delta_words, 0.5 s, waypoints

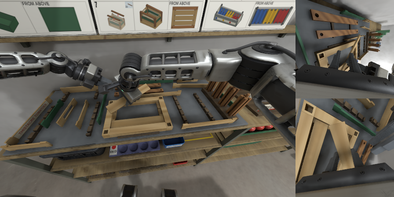R -106 322 321, -30 91 30, -64 -42 64, 39. L -170 292 378, 74 65 17, 67 -71 -21, 26. Base. Camera 425, 0 70 71, 100 0 0

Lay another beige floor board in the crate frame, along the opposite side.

R right 9 down 15 away 10 tipnear 7 cw 20 tipright 5 close 10 L left 76 up 8 near 38 tipnear 5 tipleft 21 B500500500
